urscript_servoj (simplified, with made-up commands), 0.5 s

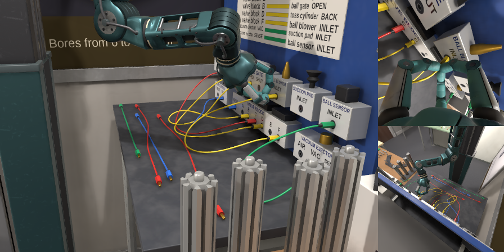R joints 36 1 95 42 -97 12, 473 -116 152, 76 2 -65, 35 -85 39, 0, tips 0 -10 138, 5 3 134, -9 5 138. Torso joints 841. Base. Camera 55 -895 375, 25 91 -34, 97 -26 1
servoj([0.6320, 0.0183, 1.6600, 0.7313, -1.6992, 0.2085])
rq_move(254)
set_thumb([0.000, -0.010, 0.138])
set_index([0.005, 0.003, 0.134])
set_middle([-0.009, 0.005, 0.138])
set_torso([0.841])
set_base([0.000, 0.000, 0.0000])

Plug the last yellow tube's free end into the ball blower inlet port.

servoj([0.6157, 0.0403, 1.6329, 0.7318, -1.6830, 0.2173])
rq_move(233)
set_thumb([0.000, 0.010, 0.121])
set_index([-0.014, -0.008, 0.114])
set_middle([0.015, -0.009, 0.112])
set_base([0.000, 0.000, 0.0004])
